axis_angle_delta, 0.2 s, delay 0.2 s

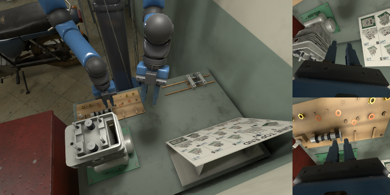R 409 -47 86, 13 2 -99, -17 99 0, 18. L 532 127 279, 38 -15 -91, 35 94 -1, 28. Base. Camera 803 72 714, -54 9 -84, 15 99 1

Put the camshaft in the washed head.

right position: 0.0 -0.1 0.0; rotation: 0.62 0.57 0.53 0.1
left position: -0.5 0.9 -0.2; rotation: -0.10 -0.47 -0.87 2.3
base: 0.0 0.0 0.0
